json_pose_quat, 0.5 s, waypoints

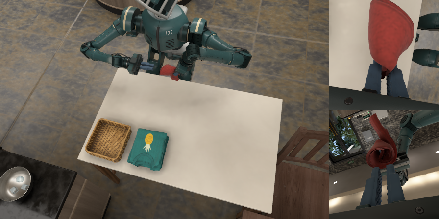R 357 34 303, 0 100 7, -99 0 11, 10. L 356 174 301, 0 -42 -91, -100 1 0, 9. Base. Camera 1104 445 1407, -42 -21 -88, -31 95 -8
{"right": {"position": [0.357, 0.034, 0.303], "rotation": [0.488, -0.453, 0.510, 0.545], "gripper": 0.010}, "left": {"position": [0.356, 0.174, 0.301], "rotation": [0.154, 0.688, -0.693, 0.151], "gripper": 0.009}, "base": [0.000, 0.000, 0.000]}

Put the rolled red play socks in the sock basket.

{"right": {"position": [0.358, 0.033, 0.303], "rotation": [0.488, -0.452, 0.509, 0.546]}, "left": {"position": [0.356, 0.173, 0.301], "gripper": 0.007}, "base": [0.002, -0.006, -0.234]}
